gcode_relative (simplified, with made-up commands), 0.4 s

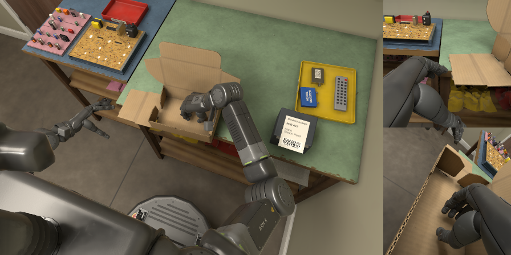R 461 -26 810, 0 3 -100, 1 100 3, 27, tips 15 26 124, 21 67 125, 4 67 125, -13 68 122, -28 70 109. L 352 277 795, 33 -60 -72, -94 -29 -19, 96, tips 15 13 123, 21 -102 126, 4 -106 125, -12 -107 122, -28 -104 102. Base. Camera 88 -228 1621, 37 22 -90, 36 -93 -7

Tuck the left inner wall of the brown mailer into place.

T1 G91 G1 X-0.8 Y1.2 Z-17.7 A-0.8 B0.1 C0.0 S26.7
T2 G91 G1 X-5.5 Y-2.6 Z-23.6 A0.0 B0.3 C-0.1 S96.0
